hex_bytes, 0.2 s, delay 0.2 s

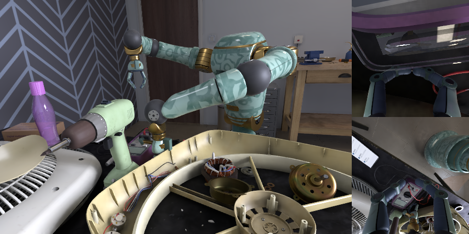R -154 126 804, 1 100 0, 94 -1 34, 14, tips 0 -12 96, 0 12 97. L -57 324 524, 1 100 0, 48 0 87, 2, tips 0 9 84, 0 -4 85. Camera 323, -2 31 95, 100 5 0

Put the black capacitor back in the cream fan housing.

800800800800800800D548008008008008008008027F9800800800800DC38007E47FF8007F4800
